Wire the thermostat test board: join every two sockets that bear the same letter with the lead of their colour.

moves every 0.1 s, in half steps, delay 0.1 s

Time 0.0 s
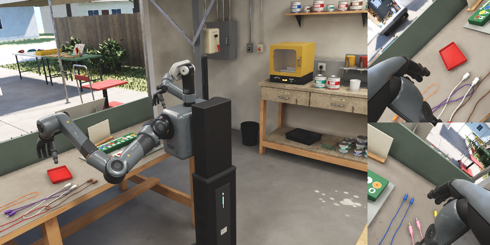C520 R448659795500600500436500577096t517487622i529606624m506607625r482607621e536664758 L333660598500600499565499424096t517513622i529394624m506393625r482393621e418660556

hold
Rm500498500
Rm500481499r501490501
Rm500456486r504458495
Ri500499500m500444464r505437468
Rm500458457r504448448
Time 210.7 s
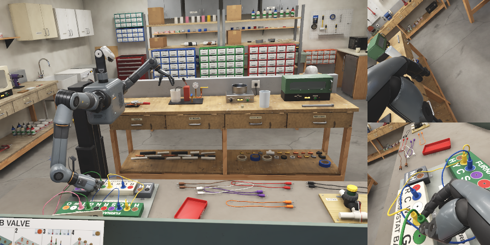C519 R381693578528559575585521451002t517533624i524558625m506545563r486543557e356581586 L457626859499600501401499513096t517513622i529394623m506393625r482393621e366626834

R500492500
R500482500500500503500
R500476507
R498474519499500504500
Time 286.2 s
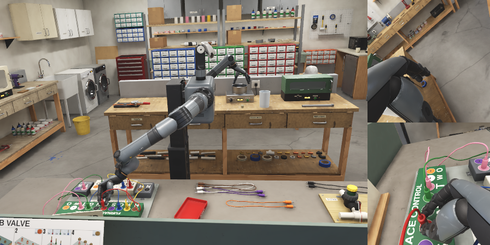C519 R394698542490570429407519532001t514534623i524558626m506545564r486543557e490605567 L614626838499600500401499513096t517513622i529394623m506393625r482393621e523626814

R500506500
R500506500
R500508500t503510497i499490496
R500510500t503512497i499489496
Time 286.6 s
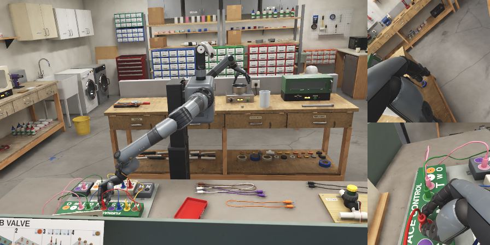C519 R395698542490570429407519532001t514534623i524557626m506545564r486543557e490606567 L614626838499600500401499513096t517513622i529394623m506393625r482393621e523626814

R498500499t503514496i499486495
hold
Ri499486494
R500500500
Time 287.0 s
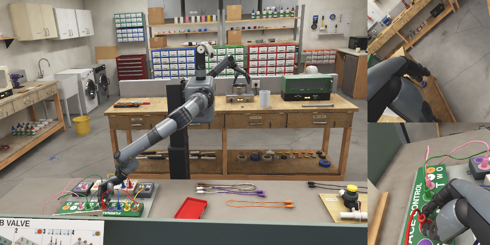C519 R394699542490570429407519532000t513534623i524557626m506545564r486543557e490606567 L614626838499600500401499513096t517513622i529394623m506393625r482393621e523626814

hold
hold
Rt504510497i499491497
Rt504509498i500492498
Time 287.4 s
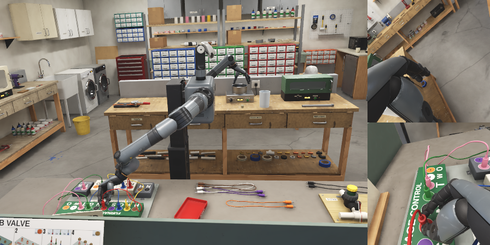C519 R395699542490570429407519532000t513534623i524557625m506545564r486543557e490605567 L614626838499600500401499513096t517513622i529394623m506393625r482393621e523626814

hold
R500504500i499491497
R500506500
R500506500i499490496
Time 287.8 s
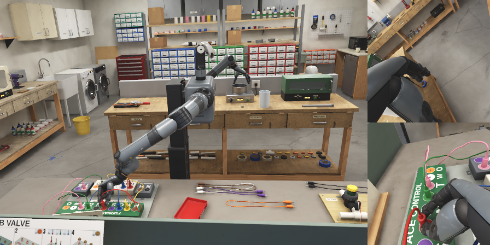C519 R395699542489570429407519532001t514534623i524558626m506545564r486543557e490606567 L614626838499600500401499513096t517513622i529394623m506393625r482393621e523626814

R500508497t502512496i499488495
R500510497t503514496i499487495
R501512498t503516495i499485494
R501512498t503517494i499484493
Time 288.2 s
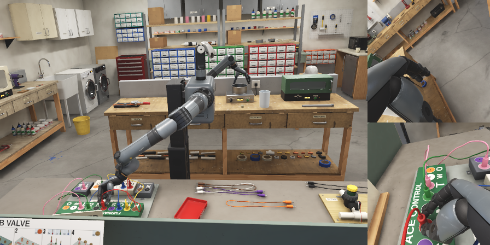C519 R394699542489570429407519532000t514534623i524557625m506545564r486543557e490606567 L614626839499600500401499514096t517513622i529394623m506393625r482393621e523626814

R500510497t504519493i499482492
R500510497
R500512497t504518494
R500514497
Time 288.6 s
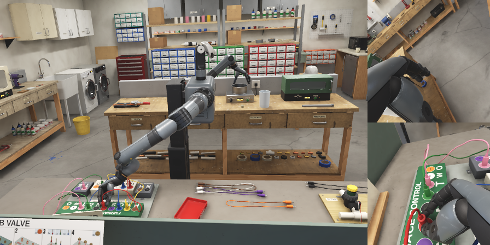C519 R395700542489570429407519532000t514534623i524556625m506545564r486543557e490607568 L614626839499600500401499513096t517513622i529394623m506393625r482393621e523626814

hold
R498502499
hold
hold
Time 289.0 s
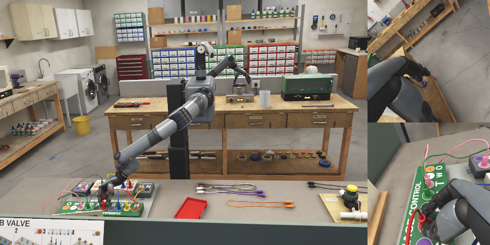C519 R395700542490570429407519532000t513534623i524556625m506545564r486543557e489607568 L614626839499600500401499513096t517513622i529394623m506393625r482393621e523626814

hold
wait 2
Rt503512496i499489496
Rt501503499i500497499
Rt500499500i500501500
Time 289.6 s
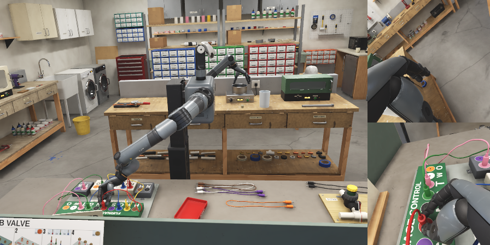C519 R395700542490570429407519532000t513534623i524557625m506545564r486543557e490607568 L614626838499600500401499513096t517513622i529394623m506393625r482393621e523626814

Rt500499500i500501500
R501502498t500499500i500502500
Rt500498500i500502500
Rt500496500i500504500
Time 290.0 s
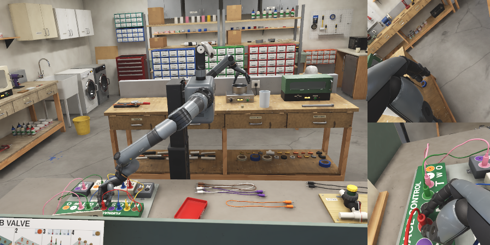C519 R394700542490570429407519532003t513532623i525559625m506545564r486543557e489607568 L614626838499600500401499514096t517513622i529394623m506393625r482393621e523626814

hold
Rt502499500i501503500m500499504r500499504
Rt503501501m500499507r500499505
Rm500499507r500499505
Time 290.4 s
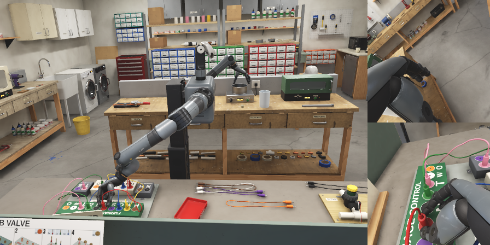C519 R395700542490570429407519532008t514529623i525562625m506544566r487542559e490607568 L614626838499600501401499514096t517513622i529394623m506393625r482393621e523626814

Rt502501501m500500506r500499505
R500496500t501500500m500500504r500499504
R501486498t501500500m500501503r500499504
R500476497
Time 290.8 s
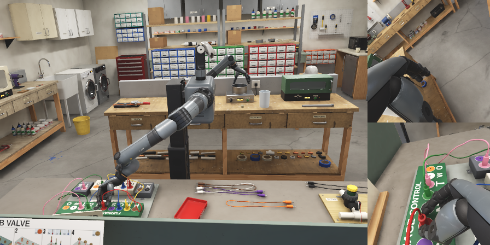C519 R395699542490570429407519532007t516530624i525563625m506543573r487541565e490606567 L614626838499600501401499514096t517513622i529394623m506393625r482393621e523626814

R501472496m500500501
R502476497499500502500
R501486498
hold
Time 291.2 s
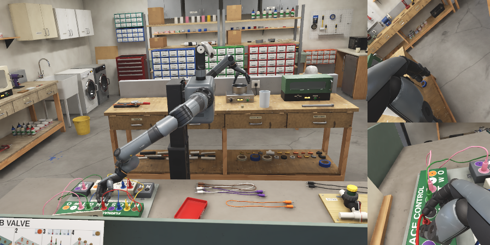C519 R395694541489570429407518532007t516530624i525563625m506544575r487541566e491603567 L614626838499600501401499513096t517513622i529394623m506393625r482393621e523626814

hold
Rt501502500i500498500
R499502502t500506500i499494500
R497502500
R497502500t500506500i499493500
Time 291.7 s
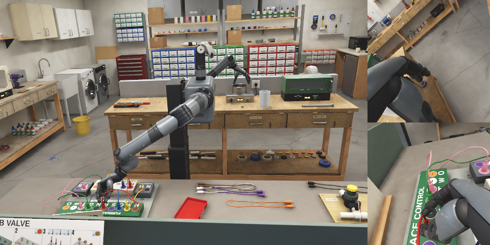C519 R395694541489570429407518532002t517533624i525560625m506544575r487541566e491603567 L614626838499600500401499513096t517513622i529394623m506393625r482393621e523626814

Rt500506500i499493500
R500502500t500502499i499493499
R500504500t501504498i500495497
R500508500t501509496i499491495m500500497r500500498
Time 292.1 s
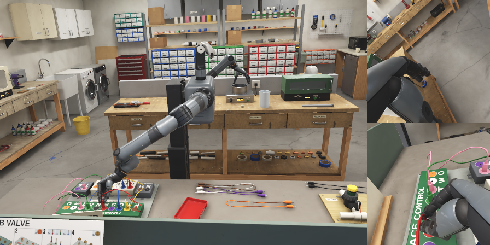C519 R394694541489570429407518532000t516536624i524554626m506544575r487541566e491603567 L614626838499600500401499513096t517513622i529394623m506393625r482393621e523626814

R500510500t502515495i499489495r500500497
R500514500t501515496i499487495m500500497
R500518500m500500497r500500497
R500522500m500500497r500500497
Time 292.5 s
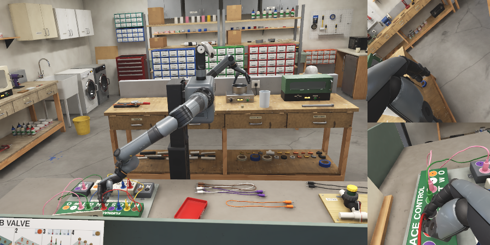C519 R394695541489569429407518532000t517537623i524553625m506544571r487541564e491604567 L614627839499600500401499513096t517513622i529394623m506393625r482393621e523626814

R500526500m500500497
R500530500t501514495m500500497r500500497
R498532499
R500530500m500500497r500501497
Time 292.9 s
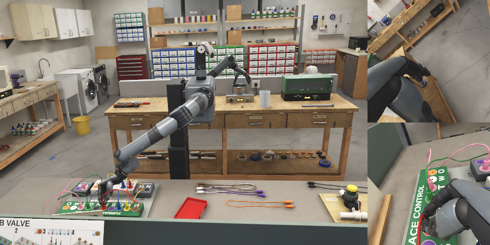C519 R394697541489569428407518532000t518537624i524553625m506544568r487541560e490605567 L614627839499600500401499513096t517513622i529394623m506393625r482393621e523626814

R500534500
R500540500
R500544500m500501498r500501498
R495508494501500498500
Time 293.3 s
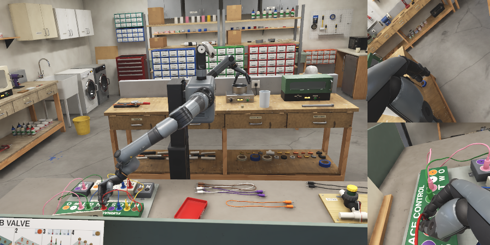C519 R394697541488568428407517531000t519536624i524552624m506544565r487542558e490606568 L615627840499600500401499513096t517513622i529394623m506393625r482393621e523626814

hold
hold
hold
hold
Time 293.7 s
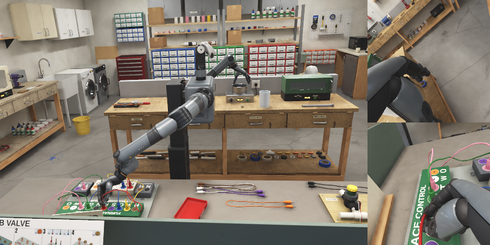C519 R394697540489568428407518531000t518538623i524548623m506545564r486542556e490605567 L614626838499600501401499513096t517513622i529394623m506393625r482393621e523626814

hold
R497502498500500500500
L497498498
hold
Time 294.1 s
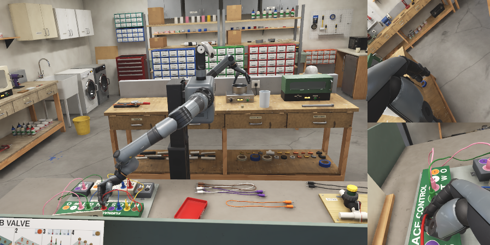C519 R394696539490568427407519531000t517539623i524548623m506545564r486542556e490605567 L614626838499600500401499513096t517513622i529394623m506393625r482393621e523626814

hold
R500500500500500500500
hold
R497502500
hold
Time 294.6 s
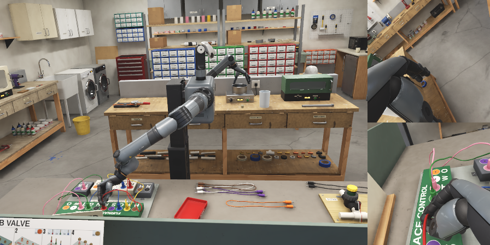C519 R394696539490568427407519531000t516539623i524548623m506545564r486542556e490605567 L614626838499600500401499514096t517513622i529394623m506393625r482393621e523626814

hold
Rt502510497i500494497r500500501
Rt501501499i500503500m500499504r500499504
Rt500492500i501513502m500499509r500500507
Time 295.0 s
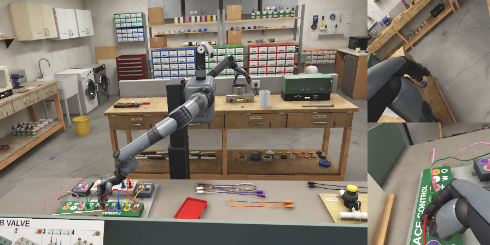C519 R394696539490568427407519530000t516539623i524549623m506545564r486542557e490605567 L614626838499600500401499514096t517513622i529394623m506393625r482393621e523626814

Rt500488500i501516502m500501508r500500507
Rt500488501m500500506r500500506
Rm500500504r500499504
Rt500498500r500498503
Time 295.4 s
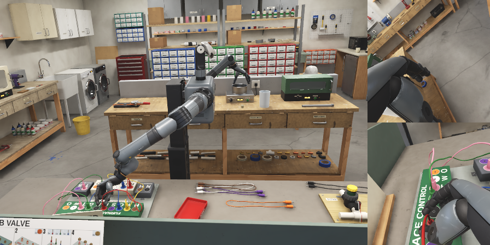C519 R394697539490568427407519531009t516528623i525564625m506544573r487542565e490605567 L614626838499600500401499514096t517513622i529394623m506393625r482393621e523626814

hold
Rt500502500i500499500
hold
R500494510502502501500
R502480531
R507454545502502501500
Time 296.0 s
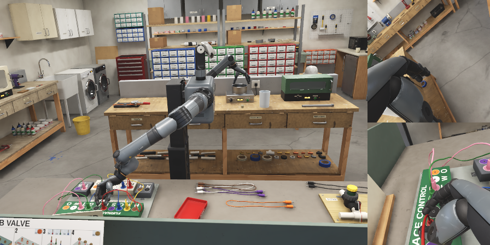C519 R394696540489568428407518531009t517529623i525564625m506544575r487540567e490604567 L614626838499600501401499514096t517513622i529394623m506393625r482393621e523626814

R520420547504504501500
R545414543513510500500
R582446544523518499500
R611480545531522498500
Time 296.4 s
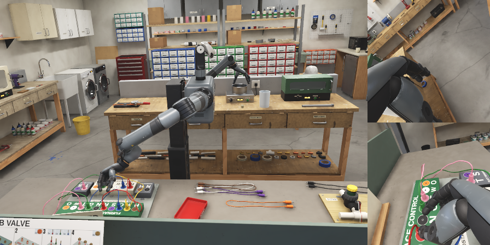C519 R398682550486571431408516536009t517529623i525564625m506544575r487540567e497592566 L614626838500600501401499514096t517513622i529394623m506393625r482393621e523626814

R621496545534520498500
R619498544538514499500
R618502545543508499500
R614502545550500503500
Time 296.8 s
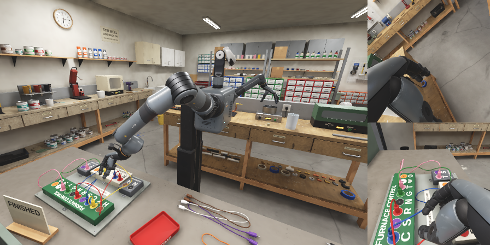C519 R415627414464586463436506576009t517529623i525564625m506544575r487540567e504520394 L689574612500600501411499546096t517513622i529394623m506393625r482393621e595573620

R615504502555490490500
R609510498559482491500e534476506
R609516498561480492500
R614524497555480490500
